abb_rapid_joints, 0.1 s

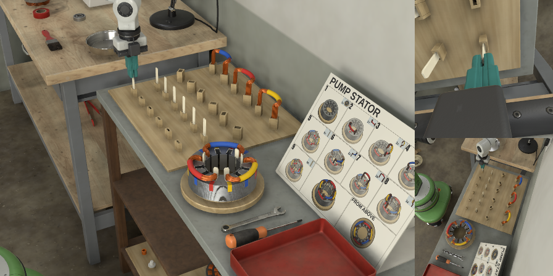R joints -87 80 117 117 -68 -72 61, 615 159 92, 0 1 -100, -99 11 0, 2. Torso joints 534. Base. Camera -132 -1470 1007, 44 71 -55, 84 -54 -1
MoveAbsJ [-87.0,80.2,116.7,116.7,-67.9,-71.5,60.6], vmax, fine, tool0;
g_MoveTo 1.9;
Set_torso [534.2];
Set_base [0.0,0.0,0.0];

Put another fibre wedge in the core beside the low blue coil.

MoveAbsJ [-87.2,81.0,115.9,117.6,-68.9,-72.1,60.5], vmax, fine, tool0;
g_MoveTo 0.0;
